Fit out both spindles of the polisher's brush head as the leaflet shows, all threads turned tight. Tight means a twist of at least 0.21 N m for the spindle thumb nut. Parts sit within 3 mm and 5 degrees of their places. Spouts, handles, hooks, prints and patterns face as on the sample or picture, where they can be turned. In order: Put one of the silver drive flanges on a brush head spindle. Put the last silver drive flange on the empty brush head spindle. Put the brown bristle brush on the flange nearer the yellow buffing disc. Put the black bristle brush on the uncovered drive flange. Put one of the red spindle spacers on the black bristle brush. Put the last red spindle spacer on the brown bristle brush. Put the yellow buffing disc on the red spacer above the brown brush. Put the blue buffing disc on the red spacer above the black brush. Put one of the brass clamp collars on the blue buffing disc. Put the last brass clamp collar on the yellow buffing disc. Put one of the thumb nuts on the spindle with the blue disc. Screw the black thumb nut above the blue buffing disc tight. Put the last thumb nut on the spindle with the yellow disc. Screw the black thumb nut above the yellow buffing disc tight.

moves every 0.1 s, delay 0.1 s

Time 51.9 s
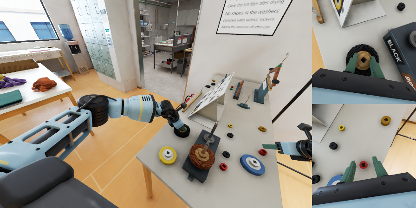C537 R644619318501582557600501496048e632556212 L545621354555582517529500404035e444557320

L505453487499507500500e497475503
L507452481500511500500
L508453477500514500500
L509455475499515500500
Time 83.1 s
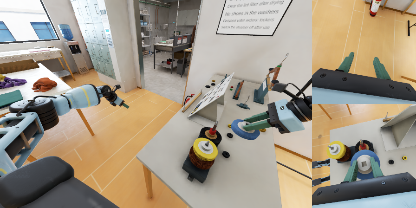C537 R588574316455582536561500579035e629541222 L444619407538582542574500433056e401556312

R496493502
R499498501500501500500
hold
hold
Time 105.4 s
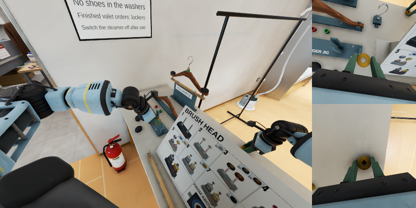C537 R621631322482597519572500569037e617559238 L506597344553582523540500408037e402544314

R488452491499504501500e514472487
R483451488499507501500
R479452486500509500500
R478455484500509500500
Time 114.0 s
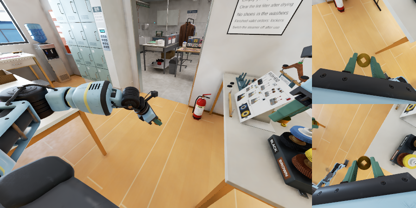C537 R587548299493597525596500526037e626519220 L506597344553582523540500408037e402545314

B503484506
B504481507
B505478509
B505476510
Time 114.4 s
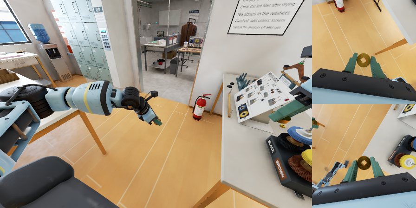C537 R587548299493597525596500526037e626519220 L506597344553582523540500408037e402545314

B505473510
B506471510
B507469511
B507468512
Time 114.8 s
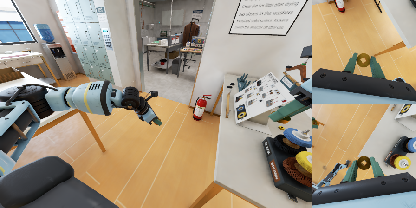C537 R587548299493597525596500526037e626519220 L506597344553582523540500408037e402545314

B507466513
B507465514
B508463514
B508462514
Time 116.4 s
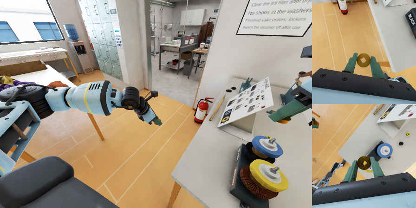C537 R587548299493597525596501526037e626519220 L506597344553582523540500408037e402545314

B507468512
B507469512
B506471511
B505473510
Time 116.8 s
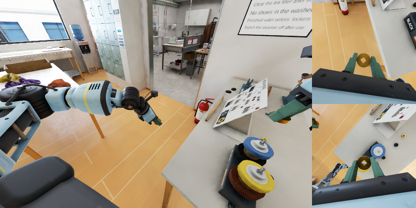C537 R587548299493597525596500526037e626519220 L506597344553582523540500408037e402545314

B505476509
B505479508
B504481507
B503483506
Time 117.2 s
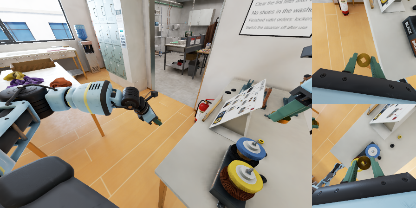C537 R587548299493596525596501526037e626519220 L506597344553582523540500408037e402545314

B503486505
B502489504
B502492503
B501495502
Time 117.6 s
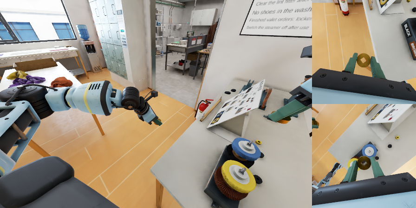C537 R587548299493596525596501526037e626519220 L506597344553582523540500408037e402545314

hold
hold
hold
hold
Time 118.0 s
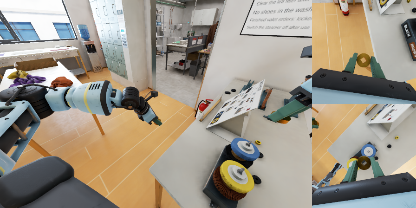C537 R587548299493596525596501526037e626519220 L506597344553582523540500408037e402545314

hold
R503511499
R505523498
R508534497
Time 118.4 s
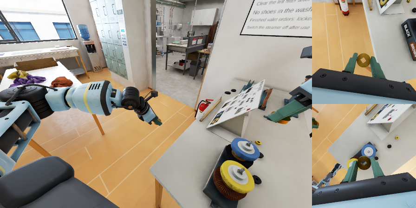C537 R587550298493596525596500526037e626520220 L506597344553582523540500408037e402545314

R509539496500501500500
R510542496
R510541496
R508533497
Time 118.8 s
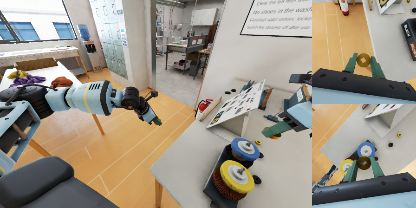C537 R591566297493597525597500525037e630528216 L506597344553582523540500408037e402545314

R505523498e503507495
R503513499
R501505499
hold
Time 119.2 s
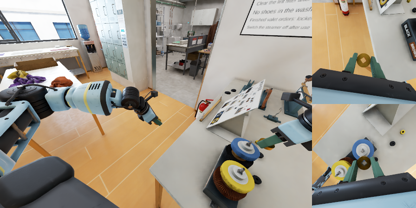C537 R593577296493597525597500526037e632532213 L506597344553582523540500408037e402544314

R500500500
hold
R500500500
R499500502
R495503512500500499500
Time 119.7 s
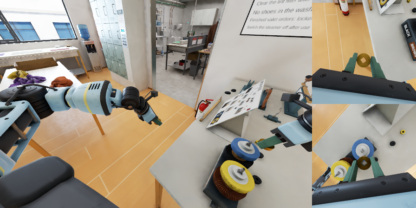C537 R593577296493597525597500525037e632532213 L506597344553582523540500408037e402544314

R492506522500500498500
R493511520
R496514511
R499515503
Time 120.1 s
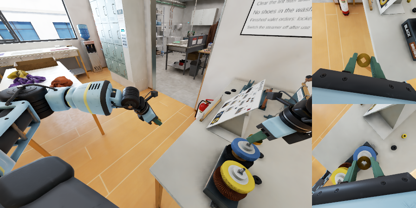C537 R591581303495597525597499526037e629533220 L506597344553582523540500408037e402544313

R500515500
R501516500
R500515500
R500509500
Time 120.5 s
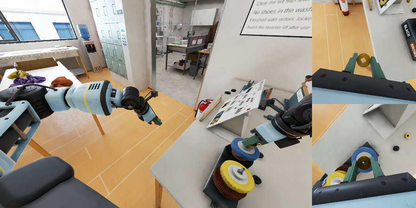C537 R590588303495597525597499526037e629536221 L506597344553582523540500408037e402544314

hold
hold
R500500500500500500517 L510496488500502500500
R500499498 L520492476500504500500
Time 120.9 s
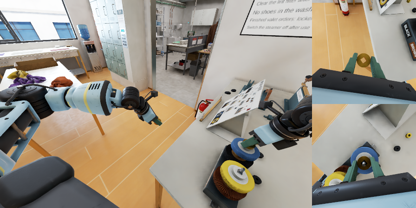C537 R591589303495597525597499526037e629537221 L506597344553582523540500408037e402544314

R502490491 L529488466500506500500
R506482482500499500496 L532487462500507500500e526493510
R510481472502497500500e511492470 L534486459500508500500e529491510
R513488465504494501500 L534487458500508500500e532492510
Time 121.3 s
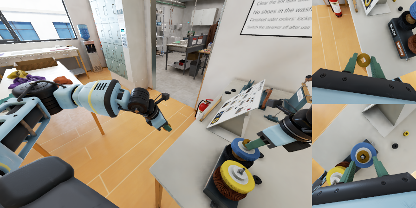C537 R592584298494597525596499527050e631535217 L518592329554582518531500405037e410543317

R516499462506491503500 L535486459500508500500e534493509
R518512463508488504500 L534487459499508500500e538492507
R519524476509487504500 L535485459500508499500
R518537489508487505500 L534488459500508500500
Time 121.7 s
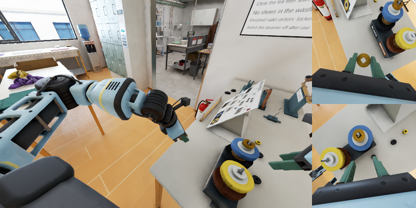C537 R599586283486593534592499540050e636538196 L533587311556582511519500402037e425540321

R516542502508488505500 L534487460500507500500
R514544510508489505500 L533487460499507500500e543489499
R513545514507490505500 L533487460500508499500
R511543516506491504500 L532486461500508499500
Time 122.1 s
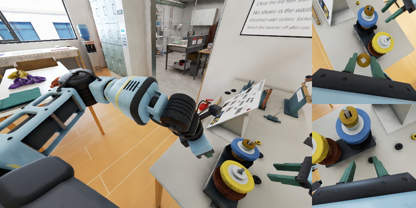C537 R606604284473587541583500555050e637546186 L547581293557582505508500400037e443536322

R509534515505493503500 L527489468500506500500
R506525511504495503500 L520492476500504500500
R504514507503497502500 L512495486
R501507503 L505497493500501499500
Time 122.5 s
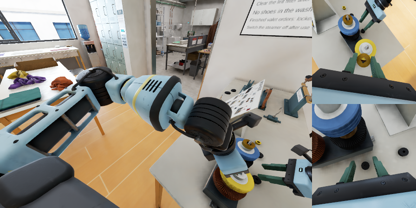C537 R609618290464582544578500563050e636552191 L558577280557582500500500400037e458533319

R500502501500499500500
L500499499
L500500500
hold
L502500500
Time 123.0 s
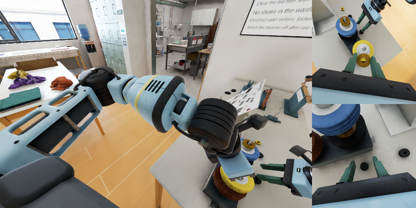C537 R609619290463582544577500564050e636553192 L559577279558582500500500400037e460533318

L513500500500500501500
L524500501e521496493
L527502500500499501500
L523505500
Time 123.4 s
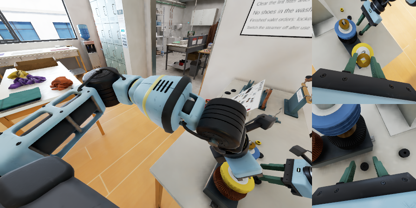C537 R609618290463582544577500564050e636553192 L563577279557582500500500400037e465532317

L512510500
L503513500
L500514500
L500514500
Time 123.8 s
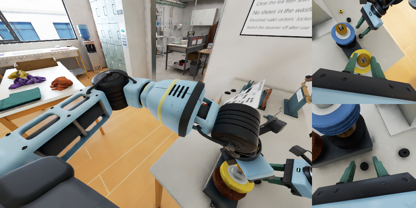C537 R609619290463582544577500564050e636553192 L570581279557582501501500400037e471535315

L500513500
L499512500
L499508500
hold
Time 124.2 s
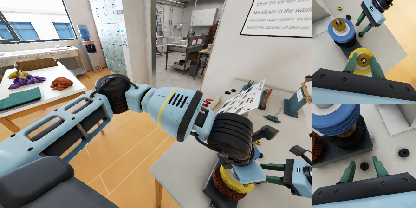C537 R609619290463582544577500564050e636553192 L570586279557582500501500400037e471538315

hold
hold
R499500497 L500500500500500500517
R499500494500501500500 L499498500
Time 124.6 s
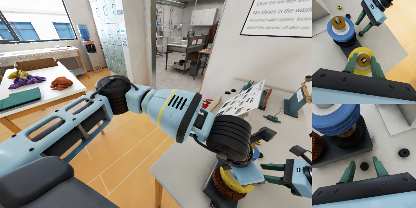C537 R609619290463582544577500564050e636553192 L570587279557582500501500400037e471539315

R499500495 L493491500
L486483500
L482480500
L484482500
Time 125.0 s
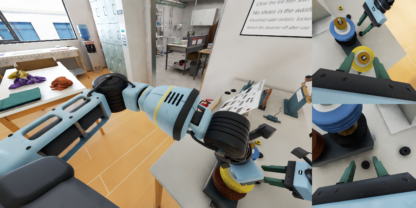C537 R609619289464582544577500563050e636553190 L567584280557582501501500400054e468536316

L491488500
hold
L500500499
hold
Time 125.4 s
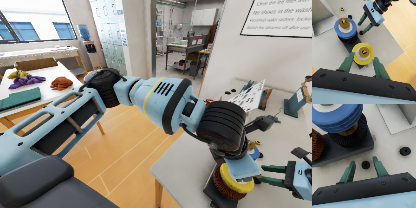C537 R609619289464582544577500563050e636553190 L563578280557582501501500400054e464534317

R500501500
R500510499501500500500e500500501
R500520499 Le499496500
R500522499
R500520499
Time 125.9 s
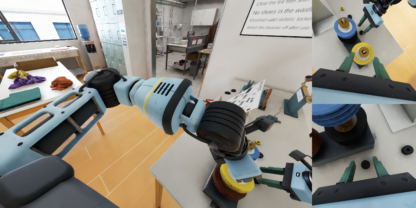C537 R609623288464582545577500563050e636553191 L563578279557582500501500400054e464533317

R500517499
R500514500
R500508500
R500503500
